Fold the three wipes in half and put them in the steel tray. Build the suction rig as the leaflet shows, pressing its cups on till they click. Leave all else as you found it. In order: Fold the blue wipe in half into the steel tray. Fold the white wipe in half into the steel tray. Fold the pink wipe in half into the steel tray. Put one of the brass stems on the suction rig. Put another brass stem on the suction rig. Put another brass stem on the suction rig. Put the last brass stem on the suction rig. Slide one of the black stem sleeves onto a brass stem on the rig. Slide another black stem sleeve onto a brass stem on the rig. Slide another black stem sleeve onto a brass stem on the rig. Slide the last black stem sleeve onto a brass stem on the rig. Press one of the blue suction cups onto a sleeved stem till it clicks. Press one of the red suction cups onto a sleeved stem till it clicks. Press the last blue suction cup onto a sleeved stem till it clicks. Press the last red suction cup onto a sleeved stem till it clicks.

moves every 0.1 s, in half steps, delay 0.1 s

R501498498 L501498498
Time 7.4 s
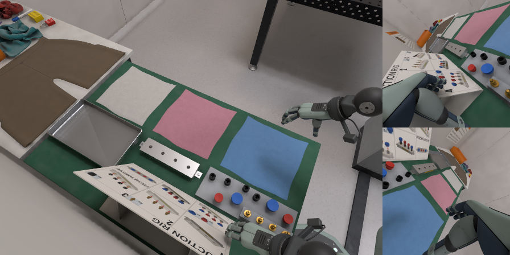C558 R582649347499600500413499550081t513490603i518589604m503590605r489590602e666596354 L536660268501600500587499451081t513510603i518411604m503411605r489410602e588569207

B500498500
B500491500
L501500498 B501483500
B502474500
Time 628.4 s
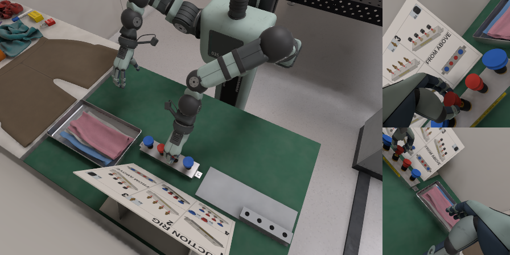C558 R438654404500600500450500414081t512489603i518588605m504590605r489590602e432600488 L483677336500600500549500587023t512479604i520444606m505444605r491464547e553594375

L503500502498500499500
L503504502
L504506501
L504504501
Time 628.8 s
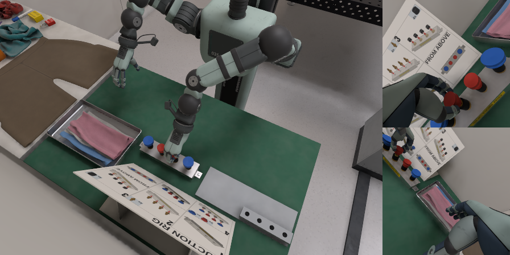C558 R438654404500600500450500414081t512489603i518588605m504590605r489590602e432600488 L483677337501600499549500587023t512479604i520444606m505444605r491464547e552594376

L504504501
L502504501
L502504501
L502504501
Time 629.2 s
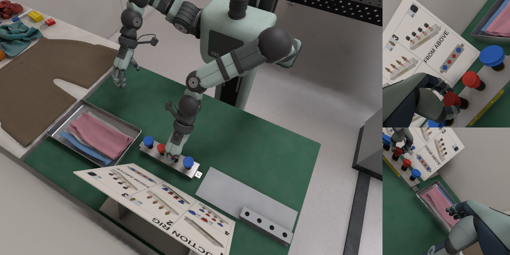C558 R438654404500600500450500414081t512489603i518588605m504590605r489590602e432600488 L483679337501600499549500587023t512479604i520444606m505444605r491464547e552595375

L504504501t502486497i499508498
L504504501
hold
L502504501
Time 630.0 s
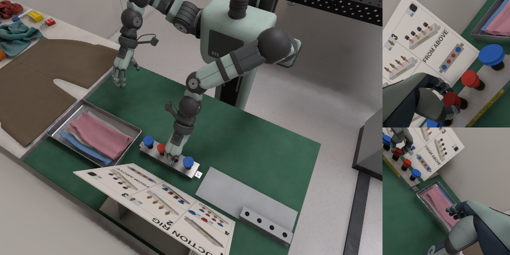C558 R438654404500600500450500414081t512489603i518588605m504590605r489590602e432600488 L483680337501600499549500587023t512480605i520444606m505444605r491464547e552595375

hold
hold
hold
hold
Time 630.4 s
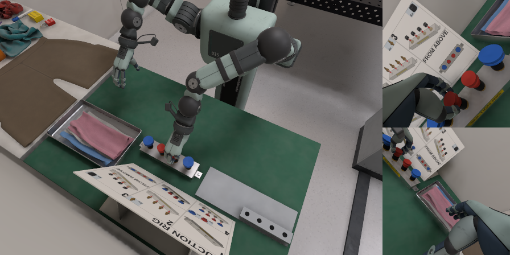C558 R438654404500600500450500414081t512489603i518588605m504590605r489590602e432600488 L483680337501600499549500587023t512479605i521444606m505443605r491464547e552595375

hold
Lt503485496i498508498m500506498
hold
hold
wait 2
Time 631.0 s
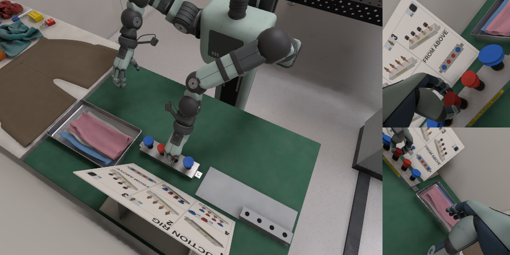C558 R438654404500600500450500414081t512489603i518588605m504590605r489590602e432600488 L483680337501600499549500587023t513479605i520444606m505444605r491464547e552595375

hold
hold
Lt501485496
hold
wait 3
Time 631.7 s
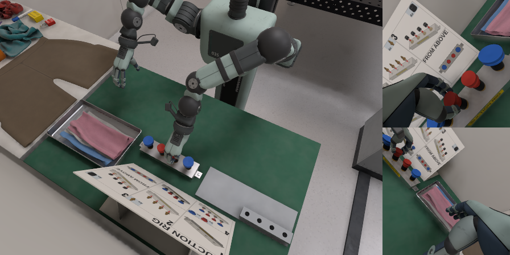C558 R438654404500600500450500414081t512489603i518588605m504590605r489590602e432600488 L483680337501600499549500587023t513479605i520444606m505443605r491464547e552595375

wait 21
L503502499t502479493i499512496m500509497r500500501
L503506499t503469487i498517494m499514495
L503512502t504465484i497519493m499516493
L503514502t504464484i497520493m499517493
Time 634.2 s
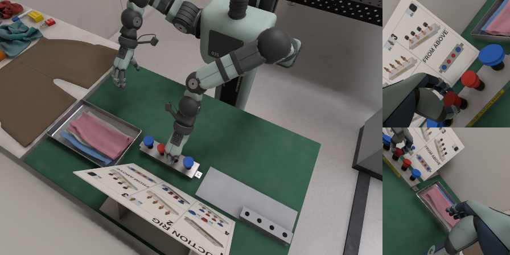C558 R438654404500600500450500414081t512489603i518588605m504590605r489590602e432600488 L483680336501600499549500587022t512479604i521445605m505444605r491464547e552595375

L503516499
L503516499t505466484m500516493r500500499
L503518499t505467486i496517494m500515494
Lt504470488i496516494m500513495
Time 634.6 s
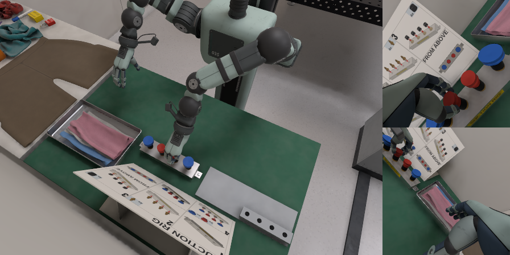C558 R439654405500600500450500414081t512489603i518588605m504590605r489590602e432600488 L483680337501600498549501587021t512479604i522446605m504445605r491464547e551595375

L503518502t504472489i496514495m500512496
L503518502t504473490m500511496
Lt505473490i497513495
L504518501t505472490
L504520501t505471489i498515495m500512496
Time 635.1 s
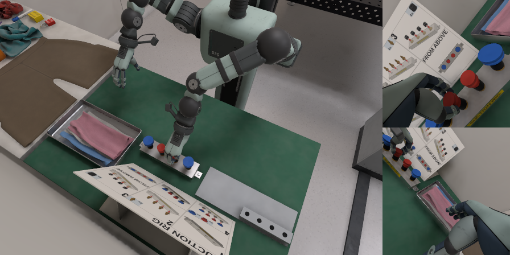C558 R439654405500600500450500414081t512489603i518588605m504590605r489590602e432600488 L483680337501600498549501587022t511479604i520446605m505445605r491464547e551596375

Lt506468487i498516495m500513495
Lt505467486i497517494m500515493
Lt505468487m500515494
Li497516494
Lm499514494
L503518502
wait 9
L504514501
L504510501
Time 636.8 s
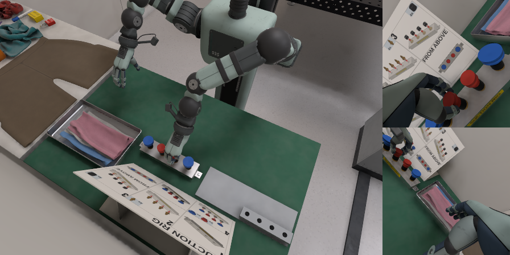C558 R439654405500600500450500414081t512489603i518588605m504590605r489590602e432600488 L483680337501600498549501587021t511479604i521446605m505445604r491464547e551596375

L503508502
L503504502
L503502502
L503500502
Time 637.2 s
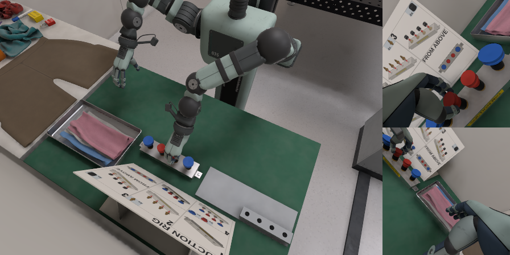C558 R438654404500600500450500414081t512489603i518588605m504590605r489590602e432600488 L483680336501600499549500587021t511479604i521446605m505445605r491464547e551595375

L503498502
hold
L503496499t504469487
hold
hold
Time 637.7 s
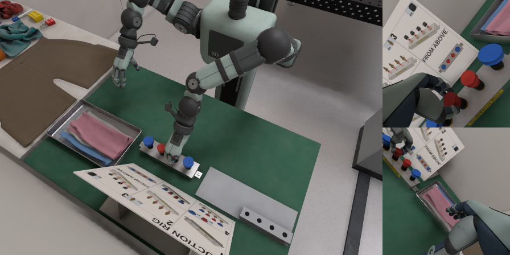C558 R438654404500600500450500414081t512489603i518588605m504590605r489590602e432600488 L483680337501600499549500587022t512479604i521446605m505445605r491464547e552595375

L503498502
Lt504470488m500514494
hold
hold
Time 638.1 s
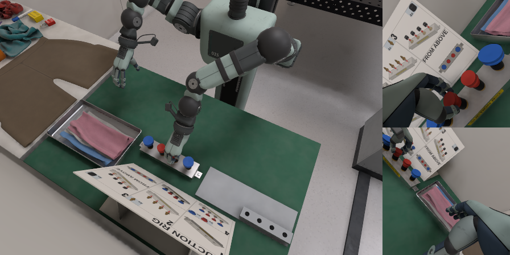C558 R438654404500600500450500414081t512489603i518588605m504590605r489590602e432600488 L483680337501600499549500587022t512479604i521446605m505445605r491464547e552595375

Lt504470489i497515495
hold
hold
Lt504472490i497515495m499513495
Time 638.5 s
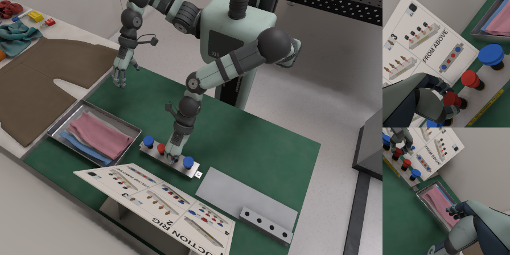C558 R438654404500600500450500414081t512489603i518588605m504590605r489590602e432600488 L483680337501600499549500587022t512479604i521445605m505445605r491464547e552595375

hold
Lt503473490i497514495
hold
hold
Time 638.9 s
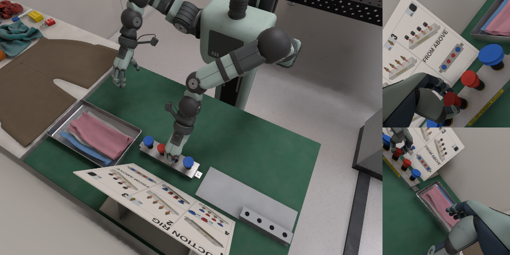C558 R438654404500600500450500414081t512489603i518588605m504590605r489590602e432600488 L483680337501600499549500587022t512479604i520445605m504445605r491464547e552595375

hold
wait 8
Lt502472490i499515495m501513494
hold
hold
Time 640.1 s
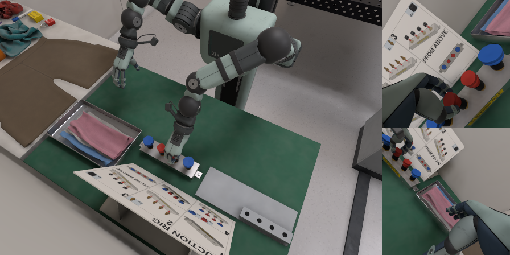C558 R438654404500600500450500414081t512489603i518588605m504590605r489590602e432600488 L483680337501600499549500587022t512479604i520445605m504445605r491464547e552595375

hold
Lt503473490i497513495
Lt503474491i497513496
hold
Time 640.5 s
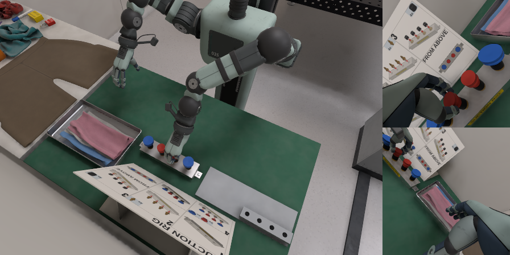C558 R438654404500600500450500414081t512489603i518588605m504590605r489590602e432600488 L483680337501600499549500587022t510479604i521446605m506444605r491464547e552595375

L503500499t504474491i497512496
L503502499
Lt504475492m499513495
L503502502m499512495
hold
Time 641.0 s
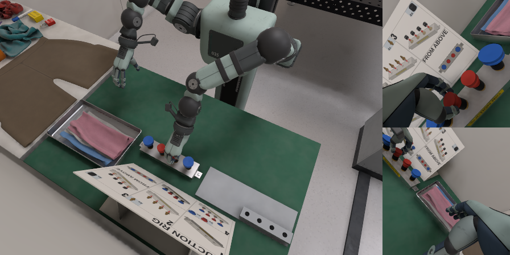C558 R438654404500600500450500414081t512489603i518588605m504590605r489590602e432600488 L483680336501600499549500587022t511480604i520446605m505444605r491464547e552595375

hold
Lt504474491i498513496m500513495
Lt504472490m500513494
hold
Lt502484496i499508498m500508497
Lt500499500i500501500m500501500
Lt500501500i500499500m500499500
hold
Lt500500499i499499500m500499500
Lt500501500i499499500m500499500
Lt500504500i499496500m499496500
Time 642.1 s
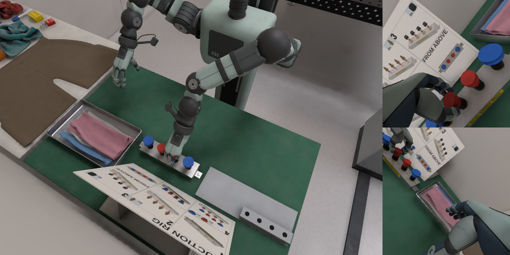C558 R438654404500600500450500414081t512489603i518588605m504590605r489590602e432600488 L483680337501600499549500587026t511482604i521443606m505442605r491464547e551595375

Lt501507500i499490499m500491500r500501504
Lt502508500i500488499m500489500r500502506
Lt502509500i500488500m500489500r500502507
Lt501510500i500489500m500489500
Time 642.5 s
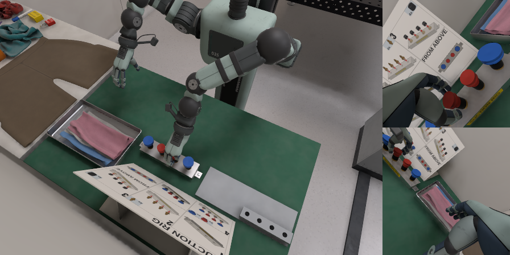C558 R438654404500600500450500414081t512489603i518588605m504590605r489590602e432600488 L483680337501600499549500587043t512488604i520433605m505433605r492466551e551595375

Lt501511500i500490500m500489500r500500503
Lt500510500i500491500m500491500r500500502
Lt500506500
hold
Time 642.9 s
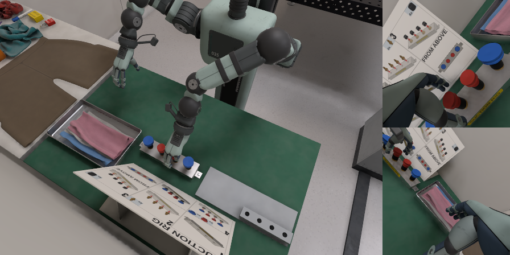C558 R438654404500600500450500414081t512489603i518588605m504590605r489590602e432600488 L483680337501600499549500587064t513499604i520422605m505422605r492466555e551595375

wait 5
L503492499
L503478499
L507460504
L515444510501502503500
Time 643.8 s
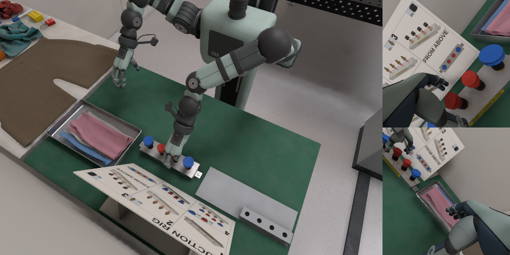C558 R438654404500600500450500414081t512489603i518588605m504590605r489590602e432600488 L483679336501600499549500587070t512502604i520419605m505420605r492466555e552594376

L525442514
L531450515502500501500
L538460515
L542464516
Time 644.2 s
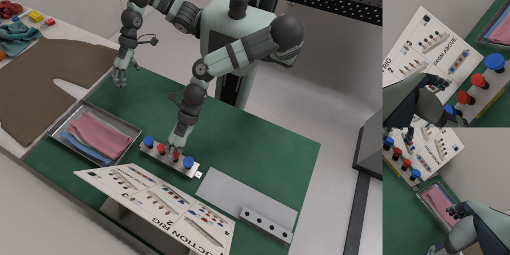C558 R439654404500600500450500414081t512489603i518588605m504590605r489590602e432600488 L487667339500600500550500587070t512502604i520419605m505420605r492466555e559587379

L550466518
L556468520
L562472519
L568474521
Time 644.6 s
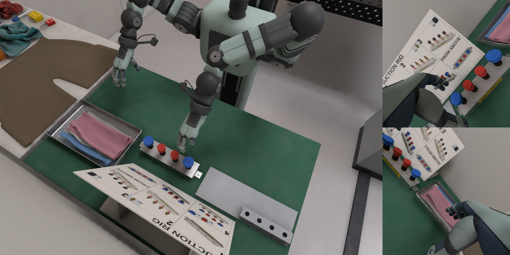C558 R438654404500600500450500414081t512489603i518588605m504590605r489590602e432600488 L497660343500600500550500587070t512502604i520419605m505420605r492466555e570582381

L575478520
L581482522
L584486521
L578490520e582510496
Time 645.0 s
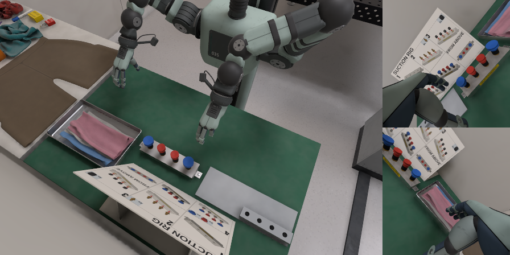C558 R438654404501600500450500414081t512489603i518588605m504590605r489590602e432600488 L513655348500600500550500587070t512502604i520419605m505420605r492466555e586578384

L567494518e574524482
L552498512e556526480
L533500507e534520484
L516500505
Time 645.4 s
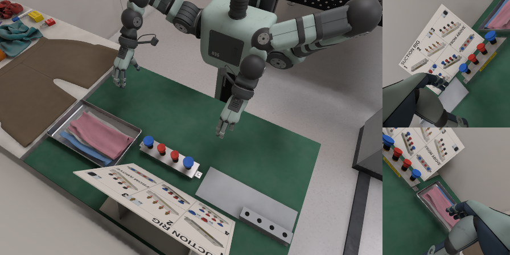C558 R439654404500600500450500414081t512489603i518588605m504590605r489590602e432600488 L527654351500600500550500587070t512502604i520419605m505420605r492466555e602581383

hold
hold
hold
hold
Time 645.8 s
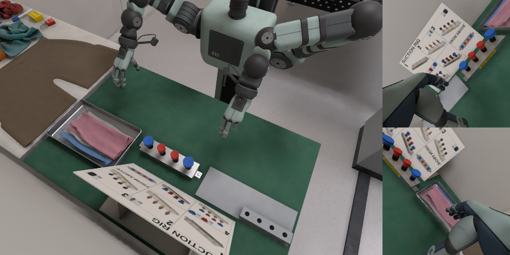C558 R438654404500600500450500414081t512489603i518588605m504590605r489590602e432600488 L529654352500600500550500587070t512502604i520419605m505420605r492466555e604583382

hold
hold
hold
hold
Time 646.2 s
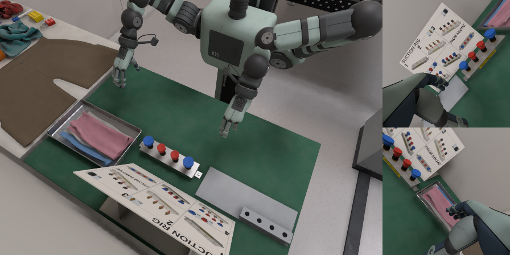C558 R439654404500600500450500414081t512489603i518588605m504590605r489590602e432600488 L529654352500600500550500587070t512502604i520419605m505420605r492466555e604583382

hold
hold
hold
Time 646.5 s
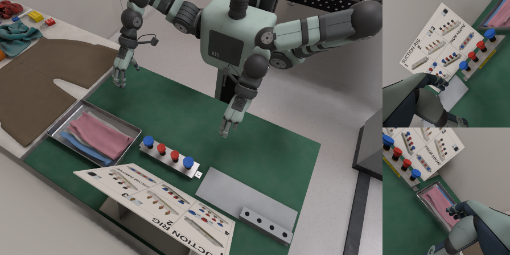C558 R439654404500600500450500414081t512489603i518588605m504590605r489590602e432600488 L529654352500600500550500587070t512502604i520419605m505420605r492466555e604583382

hold
hold
hold
hold
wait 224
done
